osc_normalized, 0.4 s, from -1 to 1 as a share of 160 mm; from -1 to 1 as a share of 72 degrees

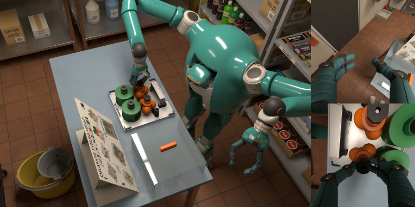R 358 -205 119, -1 -1 -100, 100 2 -1, 26, tips 0 -22 145, 12 21 146, -12 21 146. L 424 502 380, 65 20 -74, 31 -95 1, 39, tips 0 29 146, 12 -27 147, -12 -27 147. Base. Camera 984 696 1376, -39 -47 -79, -80 60 3

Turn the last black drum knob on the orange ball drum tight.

[0.002, 0.004, -0.001, -0.006, -0.005, -0.643, 0.82, 0.000, 0.000, 0.000, 0.000, 0.000, 0.000, 0.000, 0.000, 0.000, 0.000, 0.000, 0.000, 0.000, 0.000, 0.000, 0.37, 0.000, 0.000, 0.000, 0.000, 0.000, 0.000, 0.000, 0.000, 0.000, 0.000, 0.000, 0.000]
